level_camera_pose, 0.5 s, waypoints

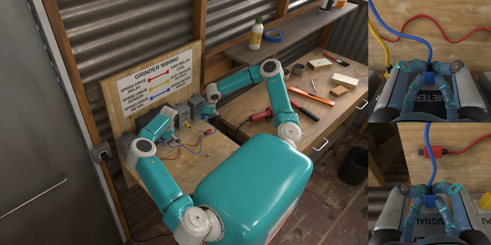R 110 1015 1119, -16 97 17, -98 -17 6, 19, tips 0 -12 121, 13 0 122, 0 20 122, -19 0 122. L -101 1013 936, -12 98 14, -7 14 -99, 19, tips 0 13 122, 13 0 122, 0 -20 122, -19 0 122. Base. Camera 1964, 0 68 73, 100 1 0
R528754530484597517402483506019t500500500i500500500m500500500r500500500 L475753484488598514493514401019t500500500i500500500m500500500r500500500 B500500500

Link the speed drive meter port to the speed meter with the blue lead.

R525754533484597517402483506004t500514492i479499486m501477487r523499488 L472753487488598515493514401005t499486492i480499488m496523486r524499486
